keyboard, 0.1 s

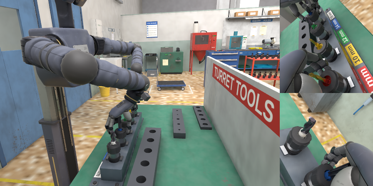R -95 373 680, 0 100 0, -94 0 -34, 43, tips 15 17 124, 24 74 125, 6 76 125, -10 40 63, -21 40 57. L -48 372 979, 0 100 0, 6 0 100, 43, tips 16 -17 124, 24 -76 125, 6 -74 125, -10 -40 63, -21 -39 57. Base. Camera 494, -1 29 96, 100 4 0

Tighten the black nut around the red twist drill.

R> w1 e8 x15 thumb 0 2 0 index 0 -1 0 middle 0 -2 0 ring 0 0 -1 L> e8 x15
